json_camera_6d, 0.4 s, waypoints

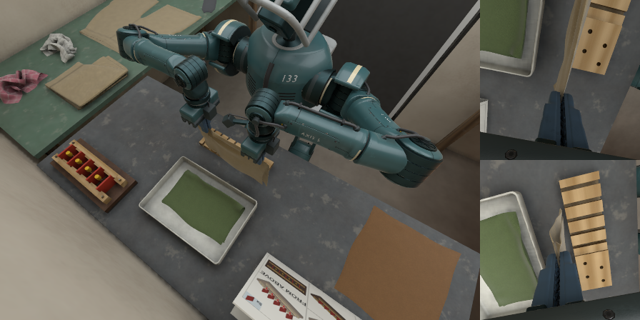R -105 -101 725, 4 48 87, 57 -73 38, 3. L 55 -4 662, 3 50 87, 58 -72 39, 2. Base. Camera 1576, -4 -49 -87
{"right": {"position": [-0.105, -0.101, 0.725], "rotation": [-0.821, -0.482, 0.306, 0.569, -0.730, 0.378], "gripper": 0.003}, "left": {"position": [0.055, -0.004, 0.662], "rotation": [-0.815, -0.487, 0.313, 0.578, -0.716, 0.391], "gripper": 0.002}, "base": [0.000, 0.000, 0.000]}

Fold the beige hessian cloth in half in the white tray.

{"right": {"position": [-0.104, -0.101, 0.725], "rotation": [-0.822, -0.483, 0.303, 0.569, -0.731, 0.378], "gripper": 0.000}, "left": {"position": [0.056, -0.003, 0.662], "rotation": [-0.815, -0.488, 0.313, 0.578, -0.716, 0.390], "gripper": 0.005}, "base": [0.001, -0.013, 0.000]}
